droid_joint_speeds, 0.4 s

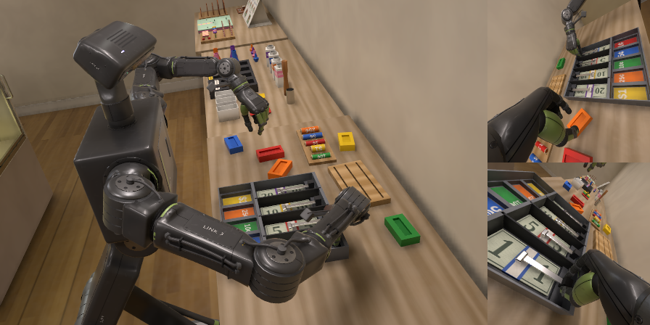R joints 72 35 -87 82 105 -55 -52, 495 -75 36, 1 0 -100, 2 100 0, 5, tips 15 31 124, 16 57 125, 7 45 63, -10 43 56, -22 41 51. L joints 61 97 -60 121 112 -56 -32, 351 338 183, 0 -1 -100, -63 78 -1, 14, tips 15 -26 124, 16 -68 125, 6 -43 74, -10 -41 66, -21 -39 60. Torso joints 453. Base. Camera 249 -911 847, 3 85 -53, 99 -12 -12

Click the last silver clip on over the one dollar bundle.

[0.05, 0.03, 0.03, 0.07, 0.00, -0.05, 0.07, 1.00, 0.000, 0.000, 0.000, 0.000, 0.000, 0.000, 0.000, 0.000, 0.000, 0.000, 0.000, 0.000, 0.000, 0.000, 0.000, 0.00, 0.01, 0.00, 0.01, 0.00, 0.01, 0.00, 0.85, 0.000, 0.000, 0.000, 0.000, 0.000, 0.000, 0.000, 0.000, 0.000, 0.000, 0.000, 0.000, 0.000, 0.000, 0.000, 0.001, 0.000, 0.000, 0.000]
